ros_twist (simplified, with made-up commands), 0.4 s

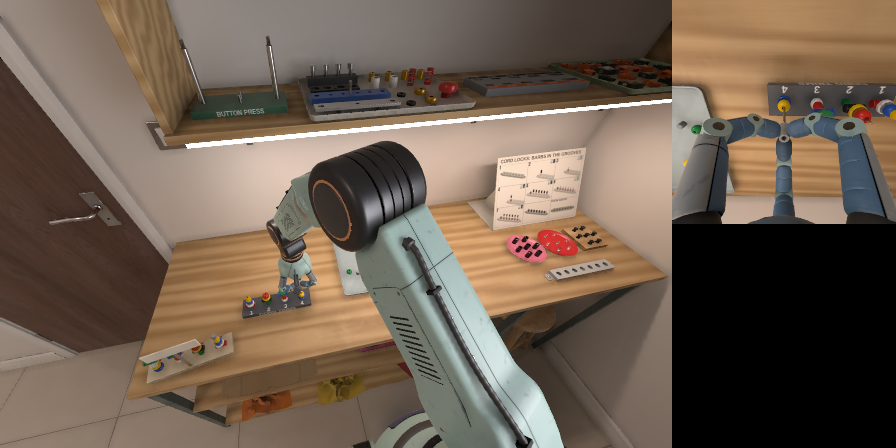R 473 244 97, 1 -1 -100, 46 89 0, 10, tips 0 -13 132, 12 6 132, -11 6 132. Base. Camera 48 197 774, 70 -11 -71, -16 -99 0

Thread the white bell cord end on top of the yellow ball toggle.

twist: {linear: {x: 0.000, y: 0.000, z: -0.015}, angular: {x: 0.00, y: 0.00, z: 0.00}}
gripper: {position: 0.000}
thumb: {thumb_x: 0.000, thumb_y: 0.000, thumb_z: 0.000}
index: {index_x: 0.000, index_y: 0.000, index_z: 0.000}
middle: {middle_x: 0.000, middle_y: 0.000, middle_z: 0.000}
cmd_vel: {linear: {x: 0.000, y: 0.000}, angular: {z: 0.000}}
